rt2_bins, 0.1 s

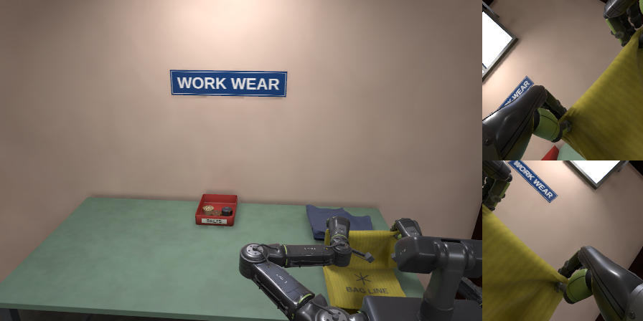R 573 -116 233, 80 3 -60, 59 19 79, 3, tips 14 30 124, 22 47 125, 4 48 126, -13 48 122, -27 49 109. L 570 101 232, 79 2 -61, -60 25 -76, 3, tips 18 -31 124, 21 -49 125, 4 -47 126, -13 -47 122, -27 -49 109. Base. Camera -620 412 994, 93 5 -37, 6 -100 0

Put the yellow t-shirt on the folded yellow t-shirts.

0 124 128 125 128 128 128 255 128 128 128 128 128 128 128 128 128 128 128 128 128 128 128 124 128 124 129 129 128 255 128 128 128 128 128 128 128 128 128 128 128 128 128 128 128 128 128 128
